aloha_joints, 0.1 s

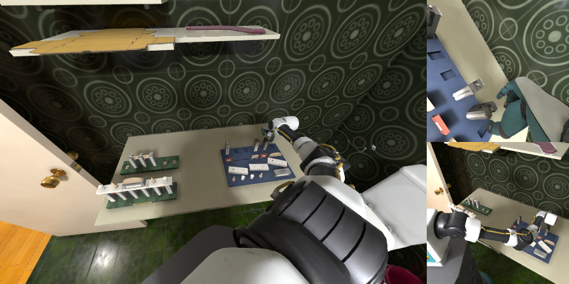R joints 2 62 59 67 -39 -23, 361 -738 122, -4 -20 -98, 98 -18 0, 32, tips 15 15 124, 15 79 125, 6 43 74, -10 40 66, -22 39 60. Torso joints 461. Base. Head -38 46. Camera 53 -57 764, 55 -43 -72, -62 -79 0
[0.034, 1.084, 1.026, 1.169, -0.680, -0.405, 0.33, 0.015, 0.015, 0.124, 0.015, 0.079, 0.125, 0.006, 0.043, 0.074, -0.010, 0.040, 0.066, -0.022, 0.039, 0.060, 0.461, 0.000, 0.000, 0.000, -0.664, 0.800]

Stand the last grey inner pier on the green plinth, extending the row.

[0.031, 1.085, 1.031, 1.165, -0.680, -0.398, 0.33, 0.015, 0.015, 0.124, 0.015, 0.079, 0.125, 0.006, 0.043, 0.073, -0.010, 0.040, 0.066, -0.021, 0.039, 0.060, 0.461, 0.000, 0.000, 0.000, -0.664, 0.800]
